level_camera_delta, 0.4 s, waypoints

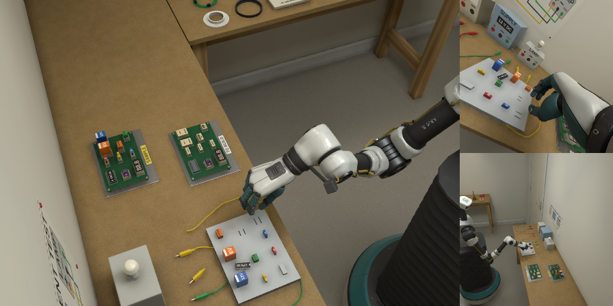R 57 1051 631, -28 95 -10, -87 -30 -39, 17, tips 15 31 124, 24 62 126, 6 63 125, -10 40 66, -21 39 59. Base. Camera 1140, -1 80 60, 100 1 0

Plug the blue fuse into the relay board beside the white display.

R524523464508502476499t500500500m500500500r500500500l500500500 B500500500
